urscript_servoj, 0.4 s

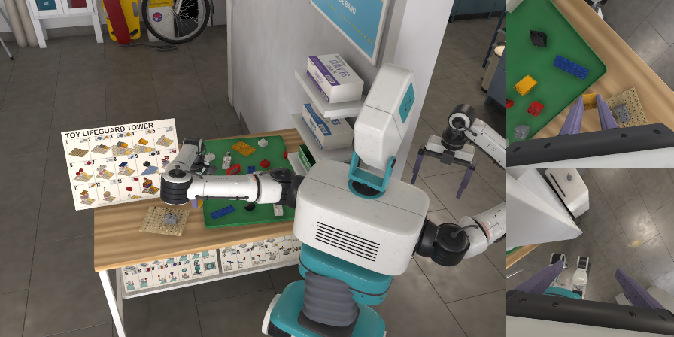R joints 107 42 -65 115 -61 115 -97, 330 -174 303, 0 0 -100, 0 -100 0, 128. L joints 75 134 -91 114 -85 75 -109, 120 600 64, 1 0 -100, -100 -4 -1, 30. Torso joints 262. Base. Camera -895 -132 1246, 69 34 -64, 46 -89 2
servoj([1.8646, 0.7390, -1.1404, 2.0149, -1.0601, 2.0123, -1.6998]) # right
rq_move(0) # right
servoj([1.3171, 2.3422, -1.5920, 1.9863, -1.4830, 1.3095, -1.9005]) # left
rq_move(195) # left
set_torso([0.262])
set_base([0.000, 0.000, 0.0000])

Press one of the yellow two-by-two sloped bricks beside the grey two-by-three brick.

servoj([1.3232, 2.4940, -1.6624, 1.9379, -1.4703, 1.2729, -1.8364]) # left
rq_move(255) # left
set_base([0.000, 0.000, -0.0002])
